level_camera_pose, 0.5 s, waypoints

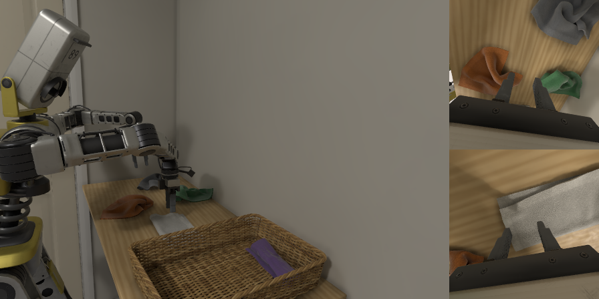R -194 474 1103, 4 99 -11, 42 -11 -90, 50. L -366 362 1319, 13 99 6, 86 -14 48, 37. Base. Camera 532, 1 21 98, 100 -4 0
R452618526504599489542489410050 L409590580513599506586486548037 B500500500

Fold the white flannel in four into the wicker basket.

R450627530504599489542489410050
